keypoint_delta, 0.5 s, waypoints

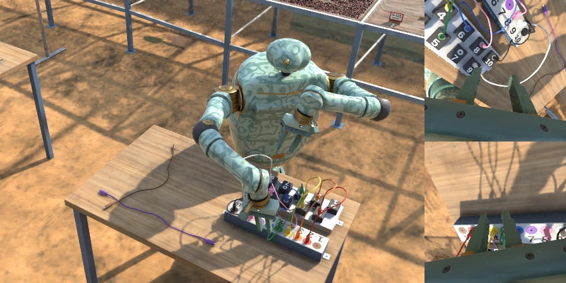R 220 1187 1098, 24 97 -2, -87 22 45, 22. L 308 1075 1392, -35 93 -13, -93 -36 -10, 44. Base. Camera 1341, 2 61 80, 100 -4 0

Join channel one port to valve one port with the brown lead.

R500500500499500501499500501 L499500500501500501501500501 B463469332
